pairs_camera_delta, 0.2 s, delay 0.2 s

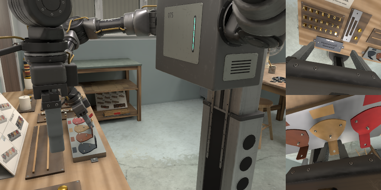R -232 127 1025, 41 81 41, -35 -28 89, 26. L -156 60 411, -1 96 29, -39 -27 88, 110. Base. Camera 450, 1 -96 -29

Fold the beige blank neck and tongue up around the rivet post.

R: position x=-4 y=+0 z=-1 rotation rx=+5.8 ry=+4.6 rz=-14.7 grip=-26 | L: position x=+0 y=+0 z=+0 | base forward=+0 left=+0 turn_left=+0.0
